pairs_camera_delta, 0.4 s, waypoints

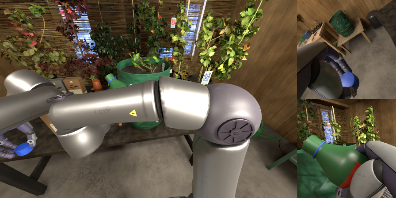R -108 -11 462, -16 -3 99, 76 -64 10, 42, tips 18 25 135, 26 88 137, 6 80 137, -15 83 133. L -451 168 367, -2 87 49, 90 -19 38, 31, tips 16 -27 137, 24 -73 138, 6 -75 138, -13 -68 134. Camera 660, 0 -81 -59

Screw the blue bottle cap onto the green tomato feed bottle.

R: position x=-54 y=+87 z=-1 rotation rx=+1.5 ry=-12.5 rz=+7.1 grip=-15 thumb thumb_x=+2 thumb_y=+33 thumb_z=-9 index index_x=-2 index_y=-21 index_z=-2 middle middle_x=+0 middle_y=-10 middle_z=-3 ring ring_x=+0 ring_y=-4 ring_z=-1 | L: grip=-15 thumb thumb_x=+5 thumb_y=-36 thumb_z=-13 index index_x=-2 index_y=+24 index_z=-9 middle middle_x=+0 middle_y=+15 middle_z=-6 ring ring_x=-1 ring_y=-1 ring_z=+0
